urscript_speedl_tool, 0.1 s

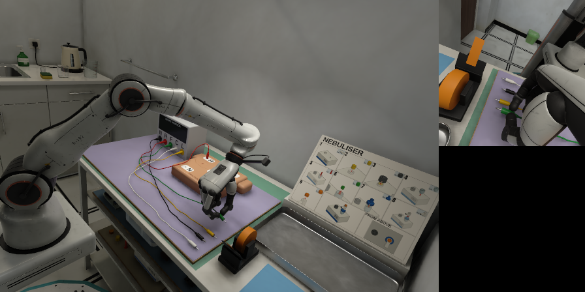R 93 565 704, 15 98 -13, -78 4 -62, 0, tips 24 52 155, 26 79 156, 9 63 95, -14 59 85, -30 58 77. Base. Camera 1424, 7 39 92, 99 -16 0

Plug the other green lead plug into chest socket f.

speedl(in_tool([-0.016, -0.023, -0.077, 0.29, -0.35, 0.50]), a=5)
rq_move(254)
set_thumb([0.000, 0.000, 0.000])
set_index([0.000, 0.000, 0.000])
set_middle([0.000, 0.000, 0.000])
set_ring([0.000, 0.000, 0.000])
set_little([0.000, 0.000, 0.000])
set_base([0.000, 0.000, 0.00])
